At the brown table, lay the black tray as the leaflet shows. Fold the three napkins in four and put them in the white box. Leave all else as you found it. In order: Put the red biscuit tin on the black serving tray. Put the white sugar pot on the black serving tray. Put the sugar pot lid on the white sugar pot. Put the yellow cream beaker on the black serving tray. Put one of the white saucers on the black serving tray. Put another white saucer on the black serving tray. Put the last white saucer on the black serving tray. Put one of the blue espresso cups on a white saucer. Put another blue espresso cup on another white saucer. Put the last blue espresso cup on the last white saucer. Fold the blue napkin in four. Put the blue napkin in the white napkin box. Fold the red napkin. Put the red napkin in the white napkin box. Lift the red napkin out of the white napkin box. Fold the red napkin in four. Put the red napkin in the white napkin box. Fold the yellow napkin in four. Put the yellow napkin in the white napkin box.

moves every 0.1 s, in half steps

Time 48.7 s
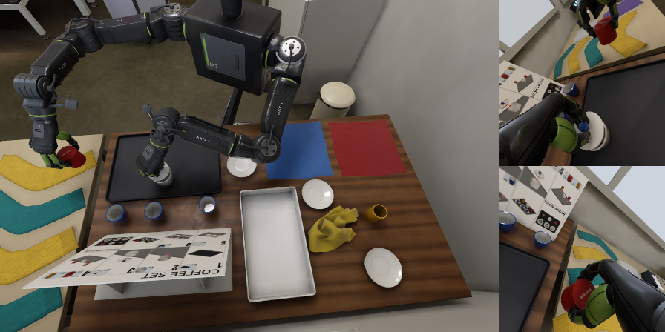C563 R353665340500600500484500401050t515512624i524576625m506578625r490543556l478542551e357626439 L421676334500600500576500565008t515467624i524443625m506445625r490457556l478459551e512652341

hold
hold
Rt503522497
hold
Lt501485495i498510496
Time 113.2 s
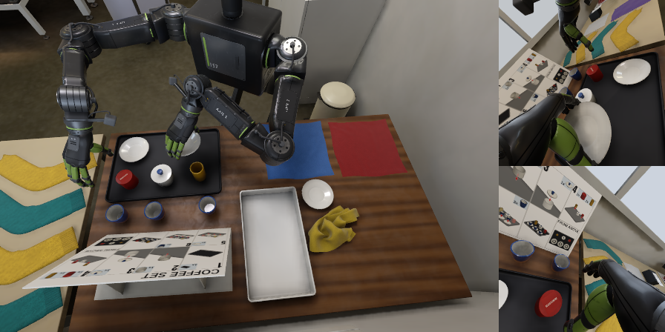C563 R382663329499600500472500404096t515489622i521608623m504609624r487610620l472608600e363621424 L440670358499600498565502576096t516518619i522393623m504399625r487402622l472394601e519644337

L447502529501506502500e449476507
L448506527498504501500e453470506
L452510525500504500500e452492515
L457514521501504502500e463506515
L462518517
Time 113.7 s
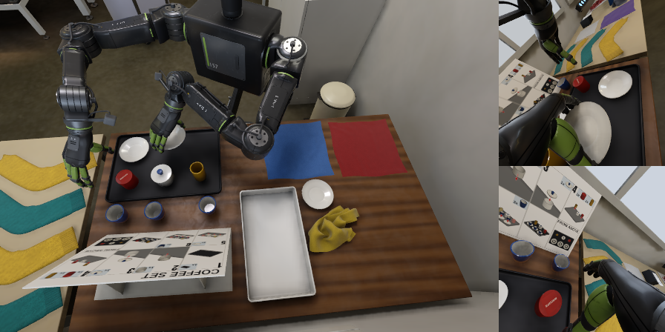C563 R382663329499600500472500404096t515485621i521609622m504609624r487610620l472608600e363621424 L427672365499600499569502573096t516518619i522393623m504399625r487402622l472394601e506641340

L467522513500502500500
L474526510
L480528508
L484528504499500503500
L491528504
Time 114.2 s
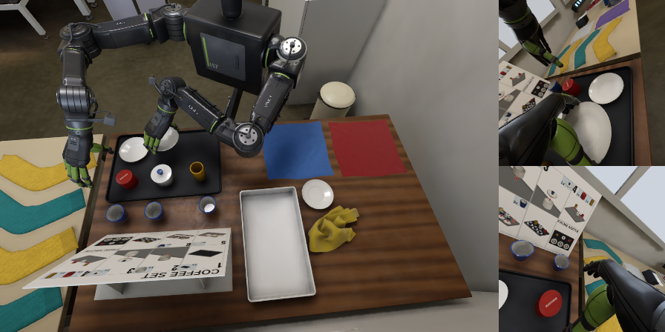C563 R382663329499600500472500404096t515485621i521609622m504609624r487610620l472608600e363621424 L418681367498600498570502572096t516518619i522393623m504399625r487402622l472394601e500644344

L496530501
L498526501
L501524502
L503520501
L503514501
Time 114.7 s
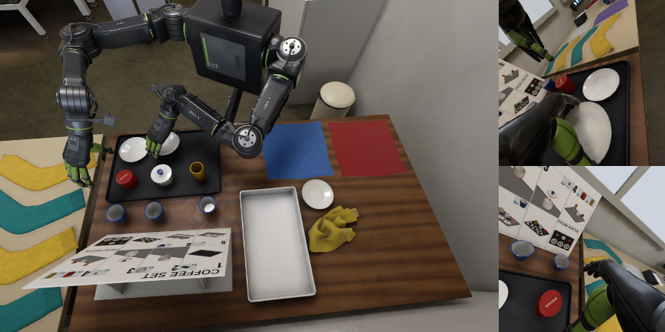C563 R382663329499600500472500404096t515485621i521609622m504609624r487610620l472608600e363621424 L417689368498600498570503572096t516518619i522393623m504399625r487402622l472394601e500649345

L503510501
L503508501
hold
hold
L503498501
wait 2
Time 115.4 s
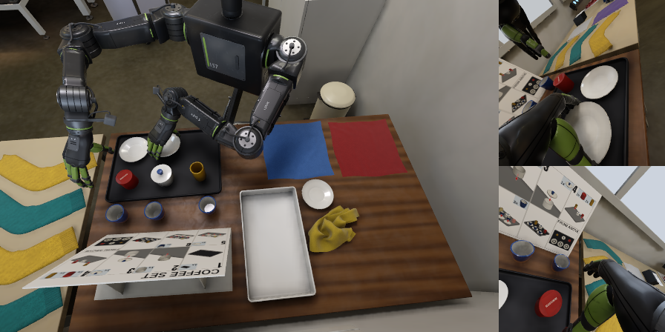C563 R382663329499600500472500404096t515485621i521609622m504609624r487610620l472608600e363621424 L417691368498600498570503572096t516518619i522393623m504399625r487402622l472394601e501650345

hold
hold
L504496499
R504496500
hold
L503496501
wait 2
L503498501
L503500501
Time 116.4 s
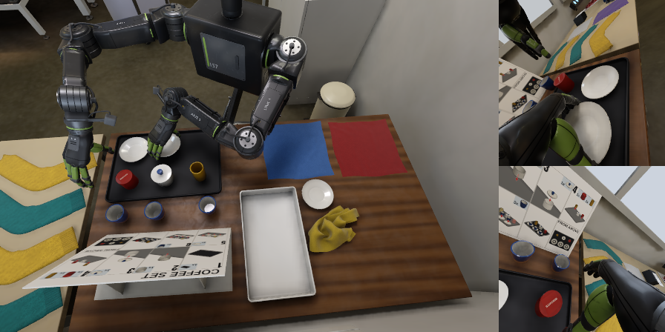C563 R382663329499600500472500404096t515485621i521609622m504609624r487610620l472608600e363621424 L417691367498600498570503572096t516518619i522393623m504399625r487402622l472394601e501650345

L503504501e499494498
L503506501e499494498
L503508501e501504502
L503510501
L503508501
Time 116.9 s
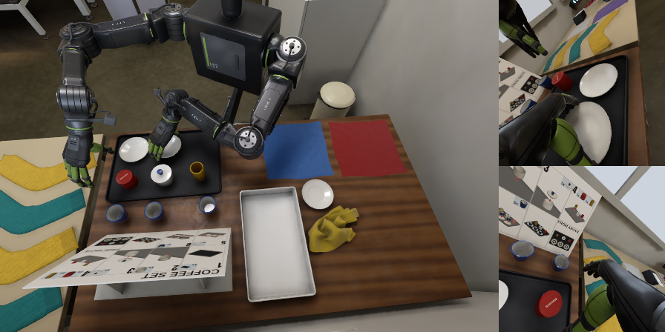C563 R382663329499600500472500404096t515485621i521609622m504609624r487610620l472608600e363621424 L417693367498600498570503572096t516518619i522393623m504399625r487402622l472394601e501650345

L503506501
R503498501
L503500501
hold
hold
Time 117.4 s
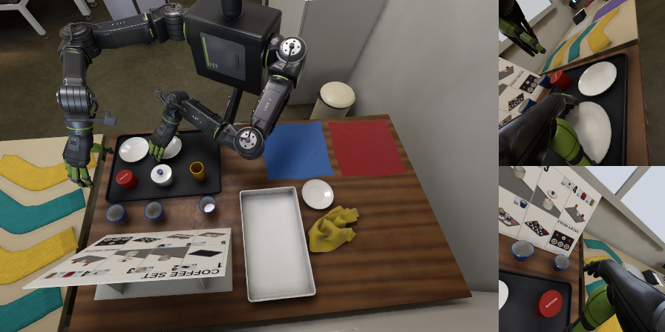C563 R382663329499600500472500404096t515485621i521609622m504609624r487610620l472608600e363621424 L417695367498600498570503572096t516518619i522393623m504399625r487402622l472394601e501651345

hold
L501498502t499496501i499505501m500504500r500501500
Lt500501500i500501500m500501500r500500501
Lt500502499i500498499m500498500r500498500l500498499
Lt504504498i500495498m500496500r500496500l500495497
Lt501507495i500490494m500487495r500486496l500492494
Lt499507496m500487494r500486495
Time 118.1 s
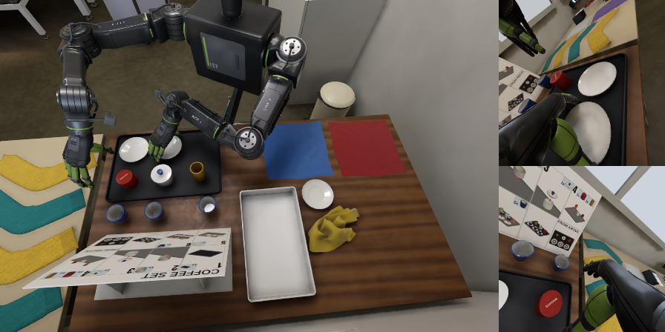C563 R382663329499600500472500404096t515485621i521609622m504609624r487610620l472608600e363621424 L417695367498600498570503572096t518523617i521388620m504393624r487395621l472389597e501651346

Lt497502498m500487493r500488495l500496497
Lt498498501m500494497r500492495
hold
hold
hold
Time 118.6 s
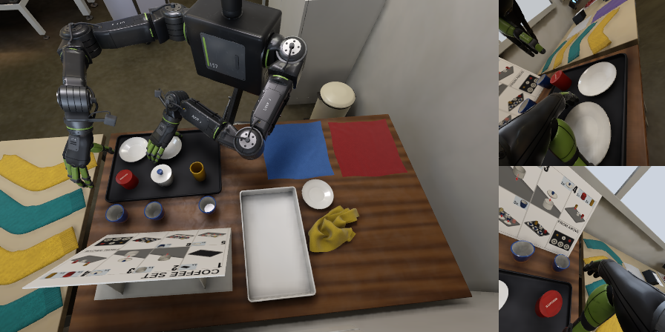C563 R382663329499600500472500404096t515485621i521609622m504609624r487610620l472608600e363621424 L417695367498600498570503572096t515524616i522383617m504381618r487381614l472385594e501651346

L503494501
L503490501
L502484499
L502476499
L503468501t500501500
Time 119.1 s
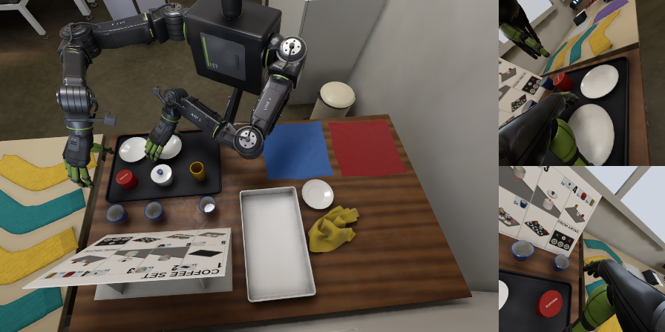C563 R382663329499600500472500404096t515485621i521609622m504609624r487610620l472608600e363621424 L417691367498600498570503572096t515524616i522383617m504381618r487381614l472385594e501650345

L503462501
L503456501
L503452501
L502450499
L504452500e495468493
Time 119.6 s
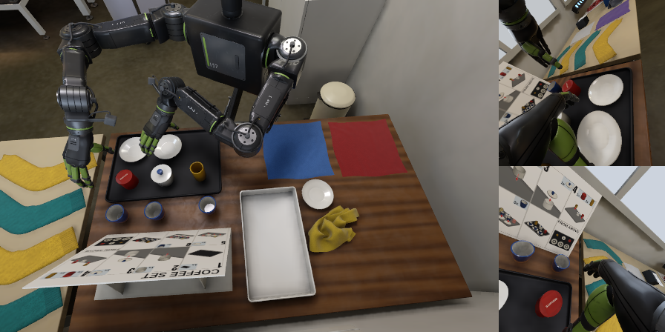C563 R382663329499600500472500404096t515485621i521609622m504609624r487610620l472608600e363621424 L417679367498600498570503572096t515525616i521383617m504381618r487381614l472385594e500645344

L512456497
L519460493500498500500
L529466486500496500500
L542470481500496500500
L554478474500496500500e549484476
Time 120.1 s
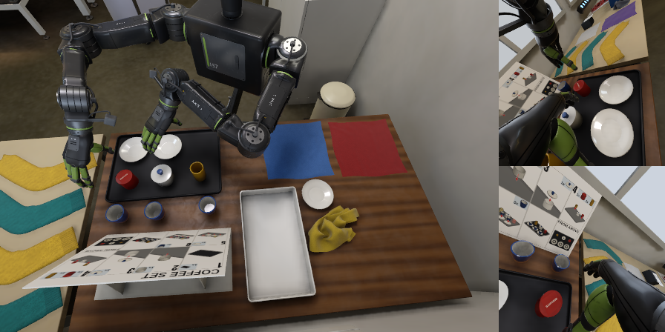C563 R382663329500600500472500404096t515485621i521609622m504609624r487610620l472608600e363621424 L425669364498600498568503573096t515525616i522383617m504381618r487381614l472385594e504639341

L566484470500494500500e559470475
L573488467500492500500e570474475
L579492465502492499500e574490481
L580494462501492497500e581496483
L578492463499494498500
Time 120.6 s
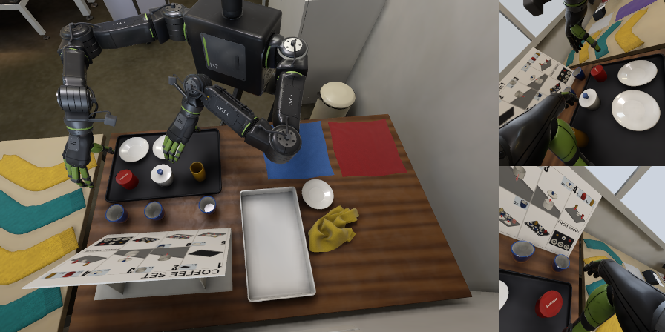C563 R382663329499600500472500404096t515485621i521609622m504609624r487610620l472608600e363621424 L445667354498600498562503578096t515525616i521383617m504381618r487381614l472385594e524634335

L579492465500494500500
L580494464500492500500
L580494464500492500500
L580496464499492498500t500500499i500499499m500500499r500499500l500499499
L579498465499490498500
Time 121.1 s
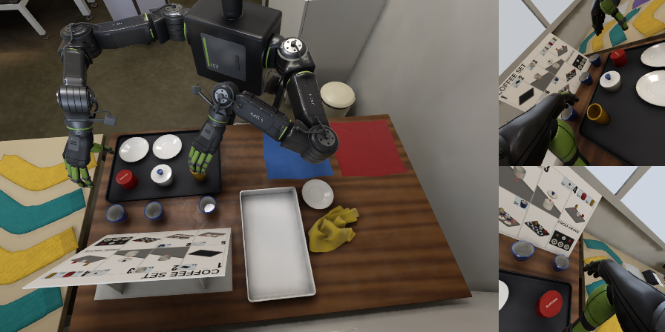C563 R382663329499600500472500404096t515485621i521609622m504609624r487610620l472608600e363621424 L467666343498600498556503583096t515525616i522382616m504381618r487381614l472385594e549635335

L579498465502490499500t500501499i500498499m500499499r500499499
L579500467502488499500e595492529
L580502468500488500500m500499499r500499499l500498498e592490537
L579502467500488500500t500501500e586492543
L579504467500488500500t500501499i499499499m500498499r500499499l500497497
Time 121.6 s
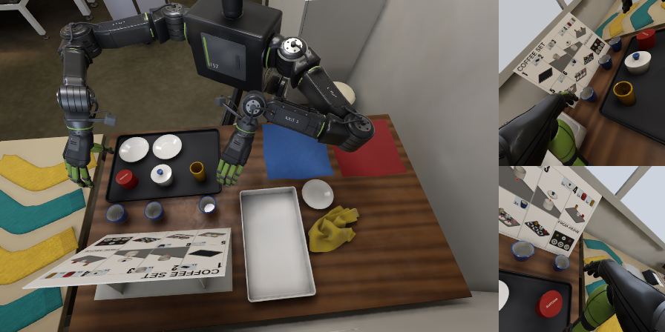C563 R382663329499600500472500404096t515485621i521609622m504609624r487610620l472608600e363621424 L489667334498600498547502588096t515526615i522381616m504380616r487379613l472385594e574633345

L579506467499488498500t500501499
L580506468499488498500t500502499i500499499r500499499
L580504468500488500500t500502499
L581504470500488500500i500499499m500499499r500499499l499497497
L580504475500490500500
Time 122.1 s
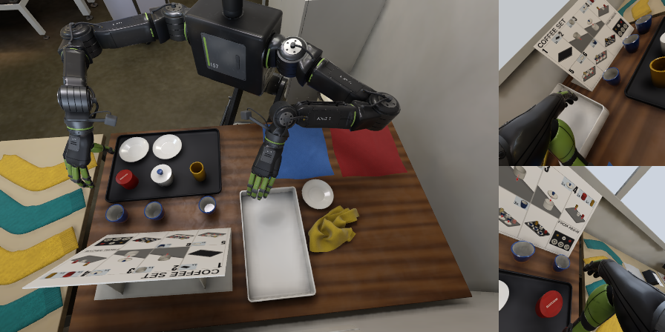C563 R382663329499600500472500404096t515485621i521609622m504609624r487610620l472608600e363621424 L509669326499600498538502593096t515528614i521379614m504378616r487378612l472384593e595630361

L582506478500490500500i500499500
L581506483500490500500
L584508489500490500500
L583508493500492500500
L585508497500494500500e530478576
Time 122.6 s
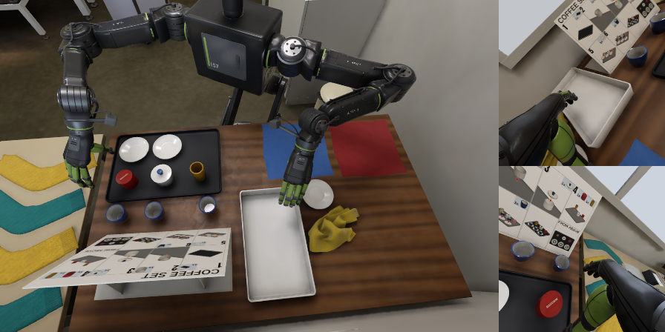C563 R382663328499600500472500404096t515485621i521609622m504609624r487610620l472608600e363621424 L535671321499600498529502596096t515528614i521378614m504378615r487378611l472383592e608623382

L585510499497494499500
L584510499498492501500
L579512499500492500500
L570514498500494500500
L558518501500496500500
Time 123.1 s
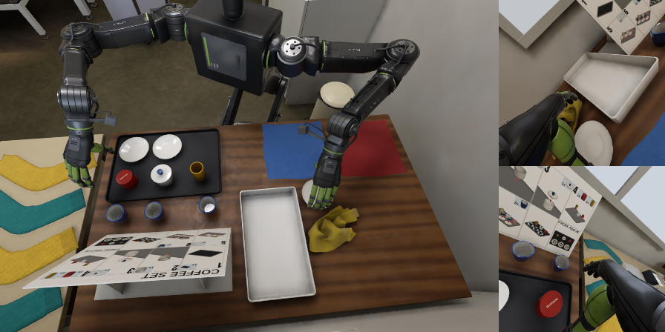C563 R382663329499600500472500404096t515485621i521609622m504609624r487610620l472608600e363621424 L556676320499600497523503597096t515528614i521378614m504378615r487378611l472383592e612617401

L546522501500496500500
L532526500
L522528500499498498500
L512528502
L503528501
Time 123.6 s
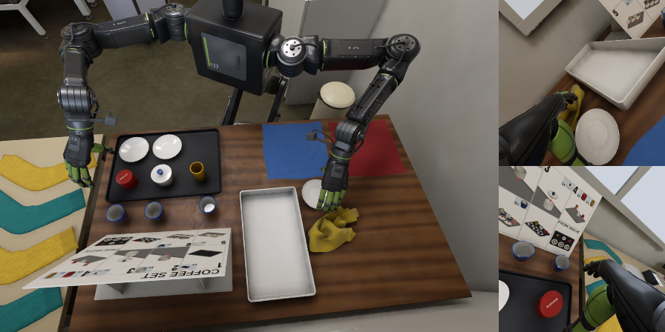C563 R382663329499600500472500404096t515485621i521609622m504609624r487610620l472608600e363621424 L563684320499600497521503598096t515528614i521378614m504378615r487378611l472383592e613615404

L499524503
L497518503
L496510501500500500500
L498506501
hold
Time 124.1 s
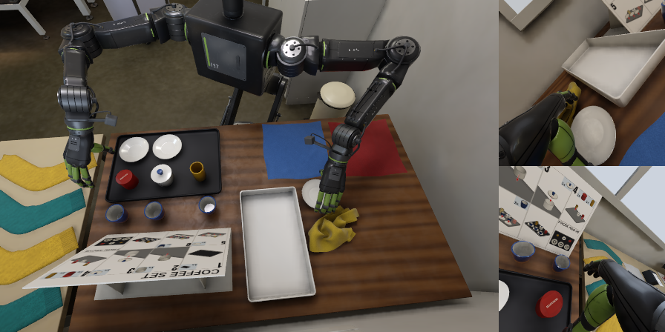C563 R382663329499600500472500404096t515485621i521609622m504609624r487610620l472608600e363621424 L563688320499600498521503598096t515528614i521378614m504378615r487378611l472383592e613615402

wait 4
L497496503
hold
L496498501
hold
hold
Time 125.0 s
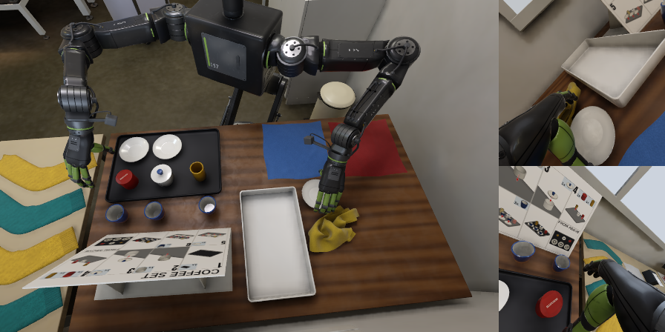C563 R382663329499600500472500404096t515485621i521609622m504609624r487610620l472608600e363621424 L563688320499600498521503598096t515528614i521378614m504378615r487378611l472383592e613616402

L501500502
L501502502i500501500m500501500r500500501l500499499
L499506503
L498510501t500499500m499500500r500501502l499500500
L498514501t500495502i500502501m500501500l499500500
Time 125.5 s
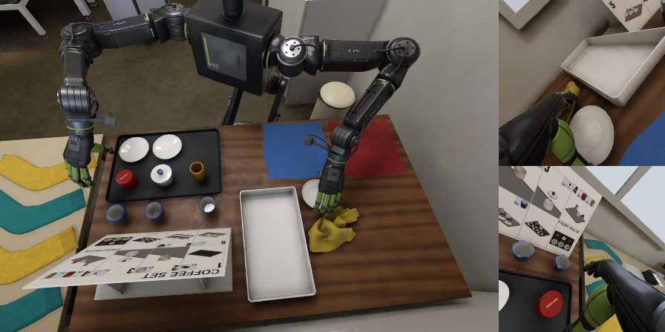C563 R382663329499600500472500404096t515485621i521609622m504609624r487610620l472608600e363621424 L563690320499600498521503598096t516527614i521379614m504378615r487378612l472383592e612616401

L501516502t500498501i500502502m500502502r500502501l500501501
L501518502t500497502i500501501m500501501
L498518501t500500501i500501501m500502502r500502501
L498514501t500497502m500500499
L498510501t500492503i500504501m500501500
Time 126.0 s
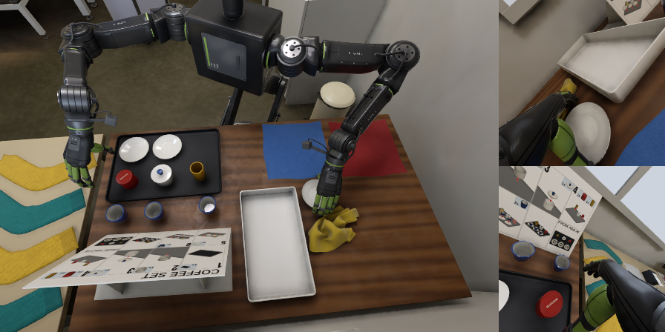C563 R382663328499600500472500404096t515485621i521609622m504609624r487610620l472608600e363621424 L563695319499600498521503598096t515523617i521381616m504381617r487381614l472384594e612617399

L499508503t500499500i500501500
L501504502t500496502i500503502m500502502
Lt500491504i500505503m500504502r500505503l500504503
Lt500489504i500506503r501500500l501500500
Lt500508496i500496498m500499500r500499499l500499499
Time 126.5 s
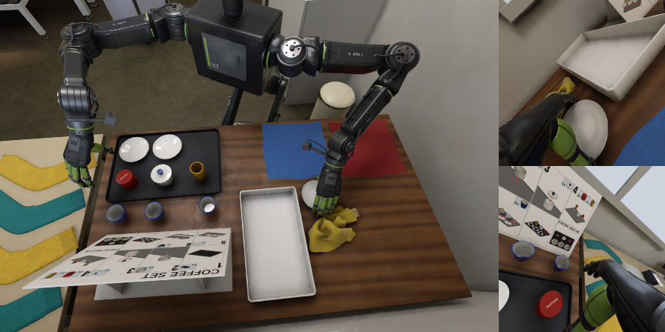C563 R382663329499600500472500404096t515485621i521609622m504609624r487610620l472608600e363621424 L563697320499600498521502598096t515514620i521387619m504384618r487383616l472386595e612617399

Lt499513494
Lt500510496m500502503r500505503l500505504
Lt500503498m500504503r500504503l500505504
Lt500501499m500505503r500504503l500506505
Li500499500m500505503r500504503l500508505
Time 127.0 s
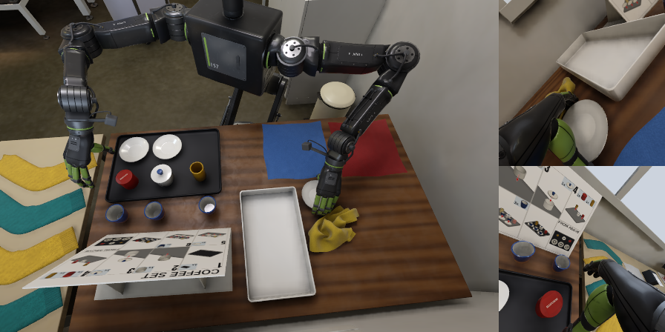C563 R382663329499600500472500404096t515485621i521609622m504609624r487610620l472608600e363621424 L563697320499600498521503598096t515525615i521382616m504386621r487385617l472392600e612617399

Lm500505503r500505503
Lm500505503r500505503
Lm500505502r500506502l500500501
Lt500498501i500503501m500501500r500501501l499496498
Lt500492504i500506503m500502500
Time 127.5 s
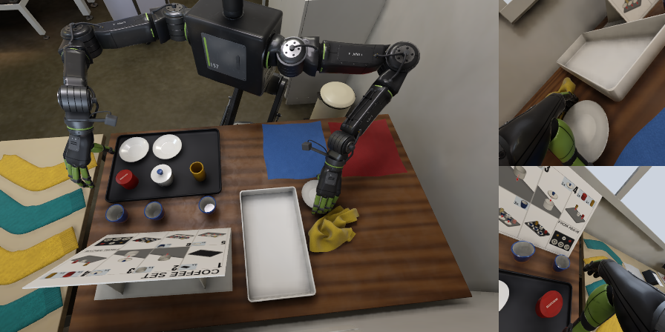C563 R382663329499600500472500404096t515485621i521609622m504609624r487610620l472608600e363621424 L563696319499600497521503598096t515526615i521382616m504392624r488393621l472397603e612617399

Lt500486506i500509504m500504500r500499500
Lt501486505i500508504m500505501r500501500l501500500
Lt501489503i500506502m500505501r500502501l500501501
Lt500492502i500507503m500508502r500504500l500503502
Lt498492502i500509503m500509502r500504501
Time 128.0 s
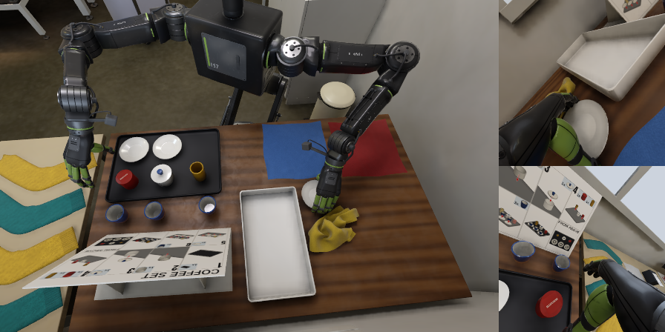C563 R382663329499600500472500404096t515485621i521609622m504609624r487610620l472608600e363621424 L563696320499600497521503598096t516513621i521388620m504393624r487393621l472396603e612617399

Lr500503501
Lr500504501
Li499507503r501503501
hold
L499498503
L499496503
L499492503t497492502e503504507
L499486503
L498482501
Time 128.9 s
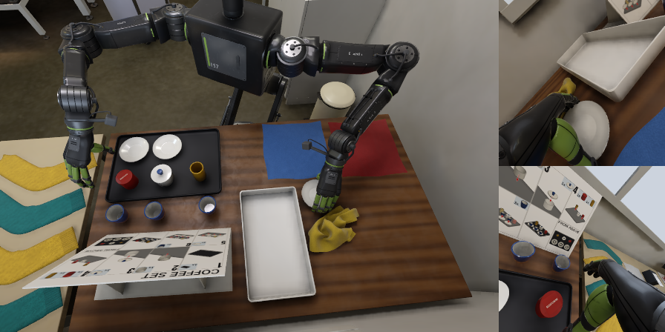C563 R382663328499600500472500404096t515485621i521609622m504609624r487610620l472608600e363621424 L563695320499600498521502598096t515514621i521389621m504394625r488394622l472397603e612618400

L498480501
L498482501
L501484502
L501488502
L498490501
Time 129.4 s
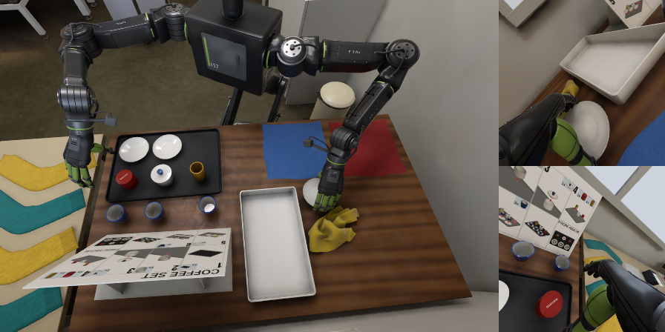C563 R382663328499600500472500404096t515485621i521609622m504609624r487610620l472608600e363621424 L563692320499600498521503598096t515515621i521390621m504394625r488394622l472397603e613617401

hold
hold
hold
L499496503
L499492503
L499486503
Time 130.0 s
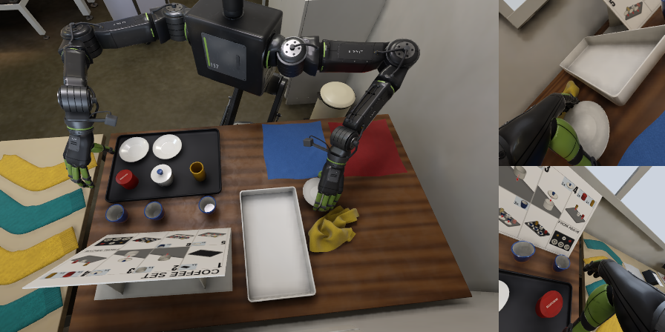C563 R382663328499600500472500404096t515485621i521609622m504609624r487610620l472608600e363621424 L563690320499600498521503598096t515515621i521390621m504394625r488394622l472397603e613617401

L499482503
L501478502t498491501i499506502m502507501r500502501
L501474502
L499468503
L496464501
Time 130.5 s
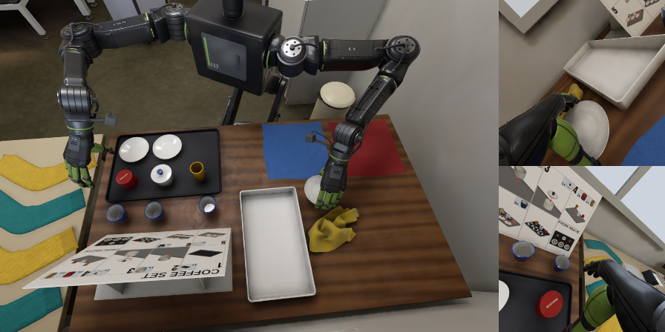C563 R382663328499600500472500404096t515485621i521609622m504609624r487610620l472608600e363621424 L563685320499600498521503598096t515513621i521389621m504393625r488393622l472397603e613615403

L490466502
L484468502500502500500
L475470503
L467474502500502500500
L457480504500504500500
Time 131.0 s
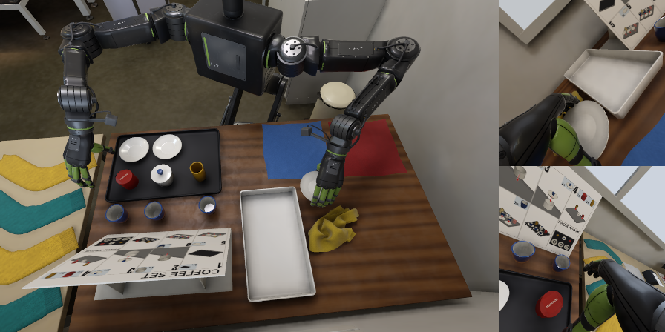C563 R382663329499600500472500404096t515485621i521609622m504609624r487610620l472608600e363621424 L557677320499600498523502597096t515513621i521389621m504393625r488393622l472397603e613616402

L448484505500506500500
L439486505500506500500
L433488505500506500500
L429490506500508500500
L429490506500508500500
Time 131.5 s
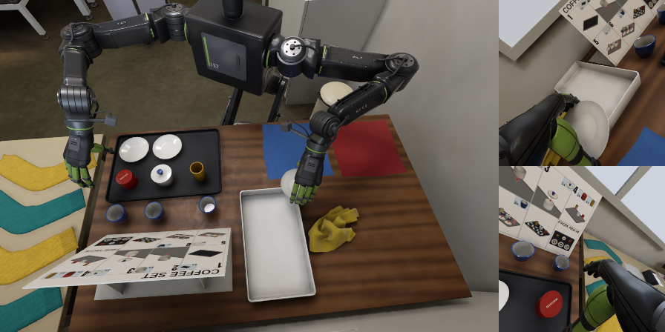C563 R382663328499600500472500404096t515485621i521609622m504609624r487610620l472608600e363621424 L539674321499600498529502596096t515513621i521389621m504393625r488393622l472397603e610620390

L428490507500506500500
L429490506498506501500t498494501m500508501r500504501
L430490508498508501500
L430490513500508500500
L432490518500508500500
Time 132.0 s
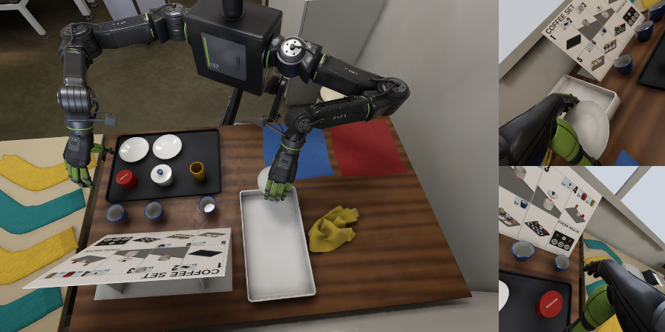C563 R382663328499600500472500404096t515485621i521609622m504609624r487610620l472608600e363621424 L520672323499600498535502593096t515514621i521389621m504394625r487394622l472397603e603627373

L433492520500510500500
L434492524500512500500e459516445
L436492529500512500500e453512447
L438492533500512500500e457510450
L437492536500512500500
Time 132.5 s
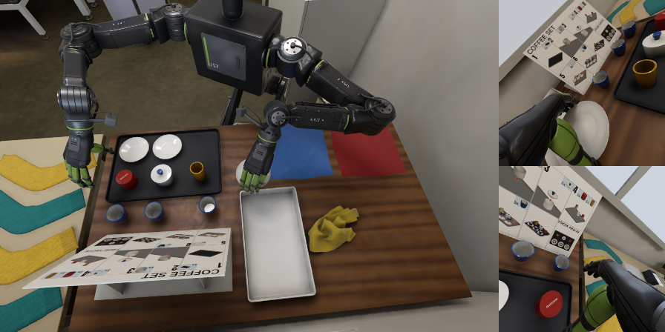C563 R382663328499600500472500404096t515485621i521609622m504609624r487610620l472608600e363621424 L504671329499600498544502590096t515514621i521389621m504394625r487394622l472397603e592631358

L437490536498512501500
L439492535498514501500
L439492537500514500500
L439492537500512500500
L439494537500512500500
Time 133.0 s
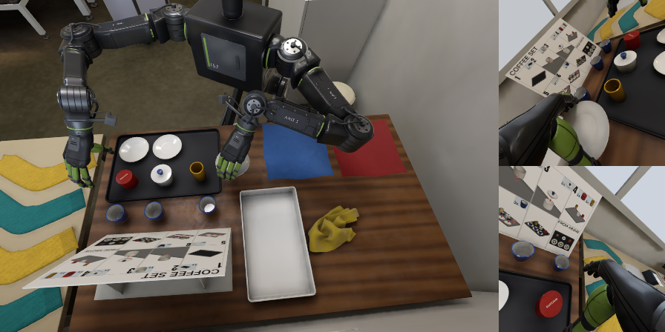C563 R382663328499600500472500404096t515485621i521609622m504609624r487610620l472608600e363621424 L484669340498600498556503583096t515514621i521389621m504394625r487394622l472397603e575635345

L440494539500512500500t497494501m501508502r501503501
L444494539500512500500e430500470
L447496540500512500500e434500474
L450500541501512502500e432504481
L452502542501510502500e438506484
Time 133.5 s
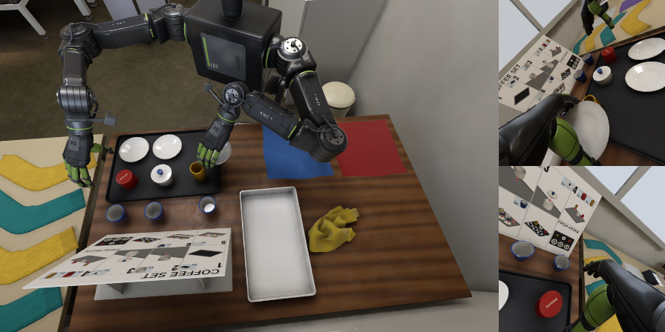C563 R382663329499600500472500404096t515485621i521609622m504609624r487610620l472608600e363621424 L470669349498600498564503577096t515514621i521389621m504394625r488394622l472397603e556636337

L457504545500510500500
L458504547500510500500
L459508548500510500500
L461508548500510500500
L464508544500508500500
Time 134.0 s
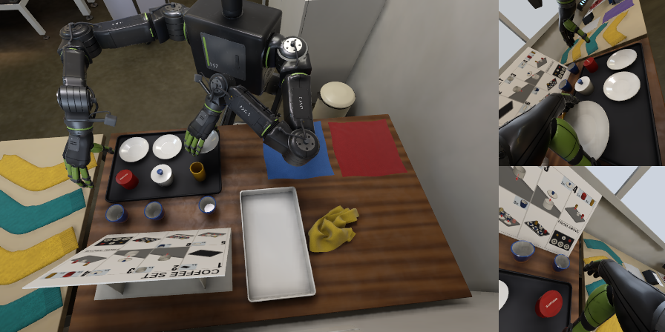C563 R382663329499600500472500404096t515485621i521609622m504609624r487610620l472608600e363621424 L457671363498600499572502570096t515514621i521389621m504394625r488394622l472397603e537638335

L468510538501508502500
L475514534501506502500
L479518530500506500500
L483522522e472510505
L489524515499504503500e483510507
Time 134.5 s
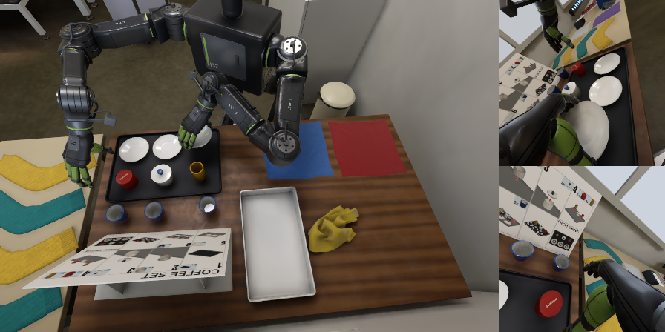C563 R382663329499600500472500404096t515485621i521609622m504609624r487610620l472608600e363621424 L451676370498600499575502566096t515514621i521389621m504394625r488394622l472397603e526642336

L495526510
L500530506
L501532502500500500500
L503532501
L503528501
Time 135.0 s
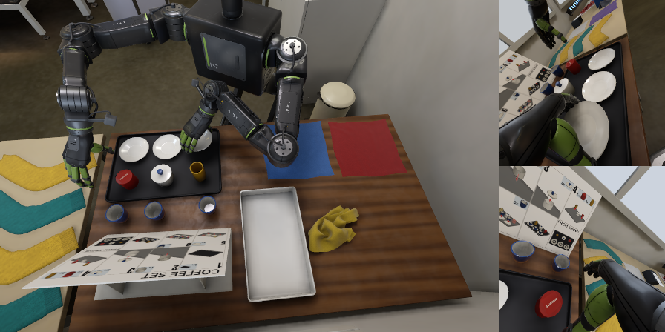C563 R382663329499600500472500404096t515485621i521609622m504609624r487610620l472608600e363621424 L450686372498600498576503565096t515514621i521389621m504394625r488394622l472397603e526647337

L503522501
L503518501
L503514501
L502508499
L503504501
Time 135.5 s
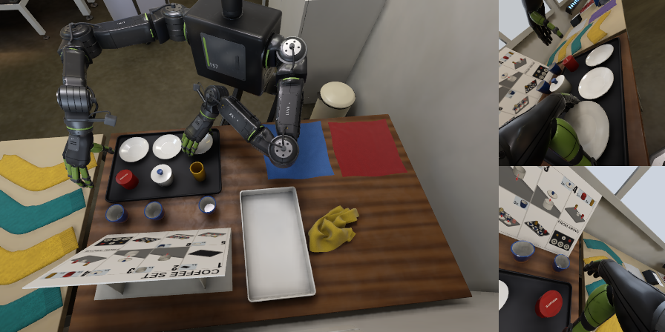C563 R382663329499600500472500404096t515485621i521609622m504609624r487610620l472608600e363621424 L450691371498600498576503565096t515514621i521389621m504394625r488394622l472397603e527650338

hold
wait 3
Li499506502m501508501r500504501
L504498500
hold
hold
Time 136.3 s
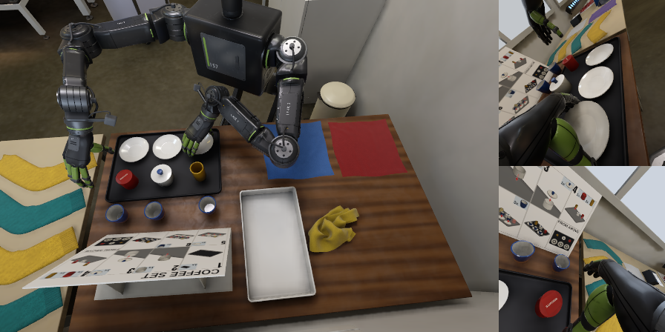C563 R382663329499600500472500404096t515485621i521609622m504609624r487610620l472608600e363621424 L450691372498600498576503565096t515514621i521389621m504394625r487394622l472397603e528651338

hold
L503500501
hold
L503502501
L501504502
L501506502
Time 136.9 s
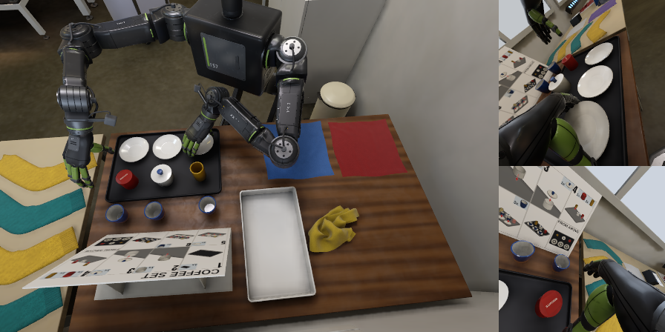C563 R382663329499600500472500404096t515485621i521609622m504609624r487610620l472608600e363621424 L450692372498600498576503565096t515514621i521389621m504394625r487394622l472397603e528651338

L503508501
L502508499
L502506499
L503506501
L503506501
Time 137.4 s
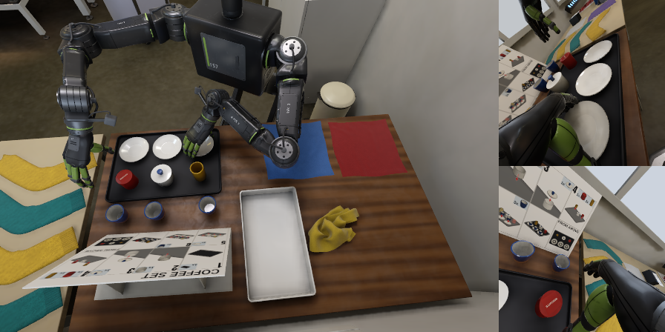C563 R382663329499600500472500404096t515485621i521609622m504609624r487610620l472608600e363621424 L450695371498600498576503565096t515514621i521389621m504394625r487394622l472397603e528653339

Le499494498
L501500502
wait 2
L503500501t499495501i500504501m500506501
Lt500498500i500501500m500502500r500501500
Lt500501499i500499499m500499499r500499499l500499500
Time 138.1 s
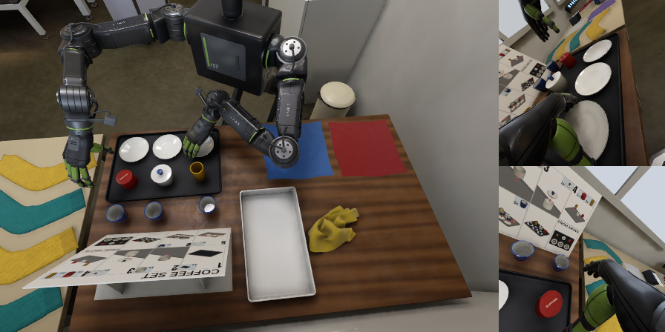C563 R382663329499600500472500404096t515485621i521609622m504609624r487610620l472608600e363621424 L450695371498600498576503565096t514515621i521389620m504393625r487394622l472397603e528652338

Lt500503498i500497498m500497498r500497498l500497498
Lt499505498i500495497m500495498r500495497l500496497
Lt501508496i500492495m500490493r500490494l501490493
Lt501506497i500496498m500491494r500490494
Li500499500m500494496l500493495
